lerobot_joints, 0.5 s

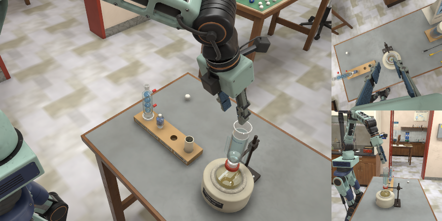R joints 42 26 -8 84 21 55 130, 485 -409 364, 36 -6 -93, -15 -99 1, 46. Torso joints 424. Camera 27 -644 837, 50 51 -70, 72 -70 0
{"j1.pos": 42.1, "j2.pos": 25.6, "j3.pos": -7.9, "j4.pos": 84.1, "j5.pos": 20.6, "j6.pos": 54.9, "j7.pos": 130.1, "grip.pos": 33, "t1.pos": 424.0}

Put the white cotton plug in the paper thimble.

{"j1.pos": 32.7, "j2.pos": 21.8, "j3.pos": -4.6, "j4.pos": 93.8, "j5.pos": 17.9, "j6.pos": 47.1, "j7.pos": 137.6, "grip.pos": 33, "t1.pos": 424.4}
